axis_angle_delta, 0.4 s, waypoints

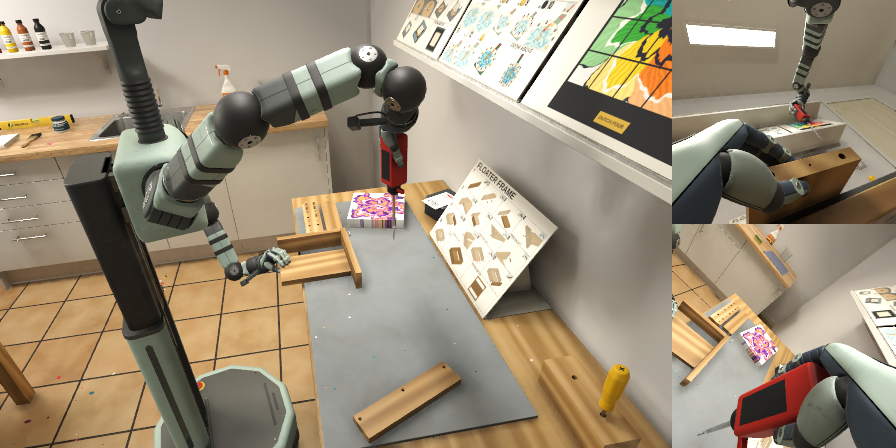R 510 -352 473, 3 8 -100, 34 94 9, 31, tips -8 17 100, 19 56 104, 5 65 105, -14 61 101. L 311 -15 23, 43 -90 -6, -9 3 -100, 12, tips 12 -25 105, 16 -49 105, 3 -50 105, -10 -51 102. Base. Camera 154 -1069 816, 26 81 -53, 94 -35 -7

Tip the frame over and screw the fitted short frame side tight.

right position: 0.0 0.0 0.1; rotation: -0.37 -0.93 -0.06 0.1; gripper: 1.6; thumb: 2.2 4.8 -2.3; index: -0.2 -2.4 -1.1; middle: -0.1 -2.2 -0.9; ring: 0.2 -0.8 -0.2
left position: 0.1 0.1 0.0; rotation: -0.21 0.97 0.13 0.3; gripper: 0.0; thumb: 0.4 -1.7 -0.6; index: 0.0 0.9 -0.3; middle: 0.0 0.5 -0.2; ring: 0.1 0.3 0.0
base: 0.0 0.0 0.0
